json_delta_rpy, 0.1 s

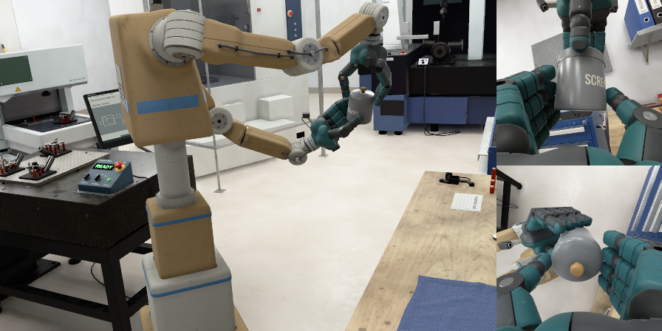R 691 8 267, 2 28 -96, 84 -52 -13, 82, tips 0 -60 180, 43 48 183, 14 48 183, -14 48 183, -43 48 183. L 680 41 188, 67 -51 54, -48 -85 -20, 78, tips 0 56 180, 43 -48 184, 14 -48 184, -14 -48 184, -43 -48 184. Camera -207 -1529 583, 28 91 -30, 95 -31 -8

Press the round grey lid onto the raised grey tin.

{"right": {"position": {"x": 0.2, "y": 0.5, "z": -2.6}, "grip": 0.43}, "left": {"grip": 0.40}}
